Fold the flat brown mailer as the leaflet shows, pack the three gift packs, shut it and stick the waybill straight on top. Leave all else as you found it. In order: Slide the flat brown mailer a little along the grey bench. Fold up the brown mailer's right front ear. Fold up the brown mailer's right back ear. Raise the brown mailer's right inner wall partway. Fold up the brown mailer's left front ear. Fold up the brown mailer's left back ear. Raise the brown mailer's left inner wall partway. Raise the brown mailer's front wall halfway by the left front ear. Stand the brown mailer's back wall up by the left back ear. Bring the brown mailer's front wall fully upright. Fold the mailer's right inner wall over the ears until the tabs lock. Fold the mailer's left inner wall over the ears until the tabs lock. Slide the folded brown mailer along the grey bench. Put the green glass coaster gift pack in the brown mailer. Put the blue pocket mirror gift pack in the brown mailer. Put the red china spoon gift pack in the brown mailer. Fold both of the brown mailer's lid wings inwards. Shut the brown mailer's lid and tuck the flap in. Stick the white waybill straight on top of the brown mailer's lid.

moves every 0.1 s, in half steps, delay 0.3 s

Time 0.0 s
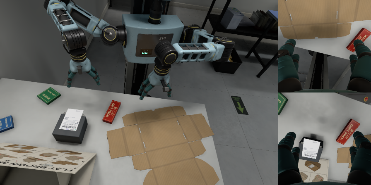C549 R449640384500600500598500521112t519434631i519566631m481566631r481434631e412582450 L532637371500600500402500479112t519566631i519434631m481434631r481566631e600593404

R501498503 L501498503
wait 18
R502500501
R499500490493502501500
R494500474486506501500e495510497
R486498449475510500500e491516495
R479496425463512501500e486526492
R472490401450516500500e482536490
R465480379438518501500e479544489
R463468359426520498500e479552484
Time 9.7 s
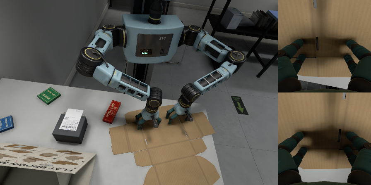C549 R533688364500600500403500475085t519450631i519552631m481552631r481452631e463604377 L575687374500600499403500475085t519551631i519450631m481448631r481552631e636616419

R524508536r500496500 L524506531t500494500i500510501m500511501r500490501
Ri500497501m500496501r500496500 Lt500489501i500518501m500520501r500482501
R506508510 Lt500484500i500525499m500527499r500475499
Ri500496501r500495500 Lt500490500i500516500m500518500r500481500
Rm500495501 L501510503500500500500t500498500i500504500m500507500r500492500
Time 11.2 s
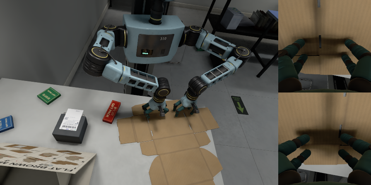C549 R538683375503600501403503478045t519470614i519531616m481531616r481468616e464602377 L583685382499600500403499478083t519549631i519449631m481450631r481550631e643614427

Rt500503499i500498498m500497498r500503498
Rt500503499i500498499m500496499r500503499
Rt500505497i500493496m500494496r500506496
R496498503t500502499i500497499m500497499r500503499 L497498501
R490498501499500497500t500506496i500489494m500490494r500510494 L494498499
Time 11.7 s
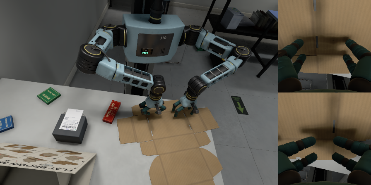C549 R536682375504600501403504478029t519478609i519523610m481522609r481478609e461601377 L582684381499600500402499478084t519550631i519450631m481450631r481550631e642613426

R478496504501500494500t500499502i500501502m500501502r500499502 L489498492501500498500
R450496509502500488500t500499502i500502502 L479502480
R422496517504500480500i500504503 L471506469
R404496523506500476500 L468508462
R399498527505500473500 L470512463
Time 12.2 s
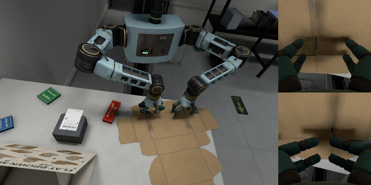C549 R533681376507600502403507478020t519482608i519517608m481517607r481483608e456601378 L580684380500600500403500478084t519550631i519450631m481450631r481550631e640613424

R408508527507500474500 L478516474
R424520523504500480500 L487522486
R452536517505500487500 L496524495
R476542510 L500524500
R491534504 L502518501
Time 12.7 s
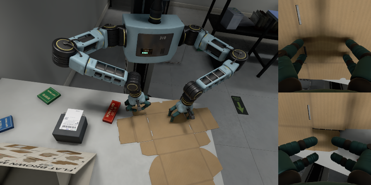C549 R515682380524597505406525478023t519481609i519519609m481519609r481480609e430606391 L575686373500600501402501478084t519550631i519450631m481450631r481550631e635615418

R497520501
hold
Lm500501500
Lt500501500
hold
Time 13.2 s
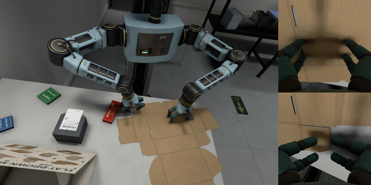C549 R511687381527596506406528479023t519481609i519519609m481519609r481480609e426609393 L575687373500600500402500478083t519549631i519450631m481450631r481550631e634616418

hold
hold
R500500496
hold
Lt500502500i500501501m500502501
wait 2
R503518499e508500493 L502520501
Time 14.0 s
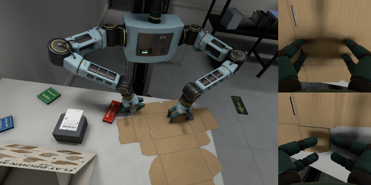C549 R511688381527596506406528479023t519481609i519519609m481519609r481480609e427609393 L575687373500600500402500478083t519549631i519450631m481450631r481550631e634616418

R505534498e513506489 L502524501
R512534502e518508484
R520522502e521502482
R523508503e520502484
R523500503e519498485 Lm500503501
R519486503 Li500502500
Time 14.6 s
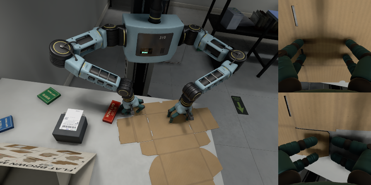C549 R513692381527596506406528479023t519481609i519519609m481519609r481480609e429610391 L575687373500600500402500478083t519549631i519450631m481450631r481550631e634616418

R517468502 Lt500503500
R523452503 Lr500501500
R531438505
R543436509i500495498m500495498
R555440512i500493497m500493497 Li500502501
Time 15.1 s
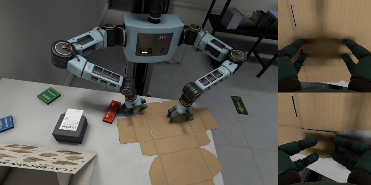C549 R516688381527596506406528479027t519481609i519523611m481524611r481480609e431608389 L575687373500600500402500478083t519549631i519450631m481449631r481549631e634616418

R566452513i500492497m500492497 Lt500504500m500505501
R576466516i500492497m500491497
R582484517i500493499m500493499e572482464
R582498517 Lt500504500r500502501
R577516517i500500503m500500503 Lt500504500
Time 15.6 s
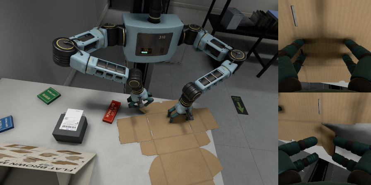C549 R525676384526596506406527479022t519481609i519518606m481518606r481480609e437603386 L575687373500600499402500478083t519549631i519450631m481449631r481549631e634616418

R573530517i500503504m500503504
R565548515i500505505m500505505 Lm500504500
R557564513i500507506m500507506
R547570510i500507505
R539566508i500506503m500503501 Lt500501499
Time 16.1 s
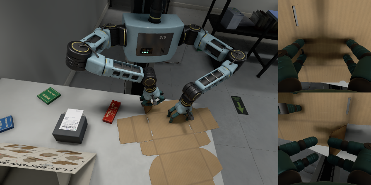C549 R540679387526596506406527478017t519481609i519513606m481514606r481480609e453603379 L575687373500600500402500478084t518552631i519452631m481451631r481551631e634616418

R525548504 Lr500500501
R512522502m500501499 Lt500498500i500499500m500501501
R500470500 Lm500498500
R490426497e475460509 Lt500498500r500501500
R477392488e455444516 Lt500498500m500498500r500501500
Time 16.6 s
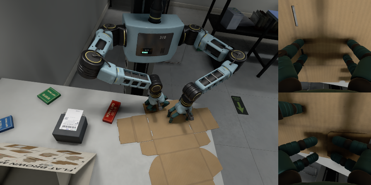C549 R547689389527596506406527479024t519481609i519521610m481519610r481480609e462608376 L575687373500600500402500478086t519552630i519450631m481453631r481550631e634616418

R460386474i500500499 Lt500499500m500497500
R434414450i500499499 Li500501501
R410448426i500498498 Lm500497500
R401480406
R406502392 Lt500499501m500497500
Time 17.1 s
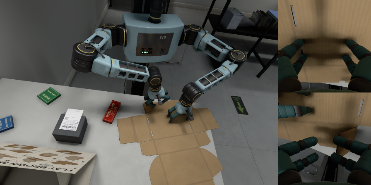C549 R541672385527596506406528479025t519481609i519522611m481520609r481480609e452600379 L575687373499600500402499478084t519550631i519450630m481452631r481549631e634616418

R428522381 Li500501502r500502501
R454538375
R475548370e525524484
R491552370 Li500502501
R496554368 Lm500498499r500503501
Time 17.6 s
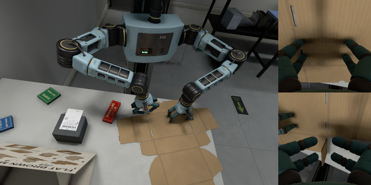C549 R525672364528596507407528479024t519481609i519520609m481520609r481480609e439604384 L574687373500600499402499478084t518550631i519449631m481450631r481549631e634616418

R501556368
R501556368
R500554377 Lt500499500
R500538411 Li500502501
R500524450
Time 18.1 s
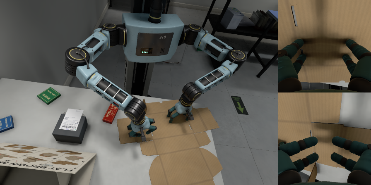C549 R524683338527596508406528479024t519481609i519520609m481520609r481480609e450611379 L575687373499600500402499478084t518550631i519450631m481450631r481549631e634616418

Lr500504500
R502504492
hold
hold
R504518497 Lt500498500
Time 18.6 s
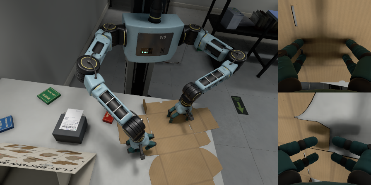C549 R524687327527596507406528478024t519481609i519520609m481520609r481480609e458616377 L575687373499600500402499478084t518550631i519450631m481450631r481549631e634616418

R507534499
R513534500
R520522504 Li500503501m500499500
R525510504
R525500504
R519486503 Lr500505501
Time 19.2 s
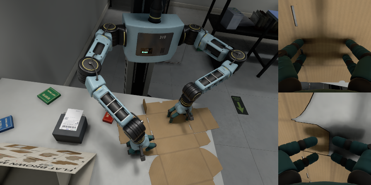C549 R525692327527596507406528479024t519481609i519520609m481520609r481480609e460618377 L575687373500600500402500478084t519550631i519450631m481450631r481549631e634615418

R519470503i500499500
R522452505
R530438507i500496499m500496499 Lr500505500
R544436510i500495498m500494498 Lt500501500m500499501r500506500
R556442514i500493498
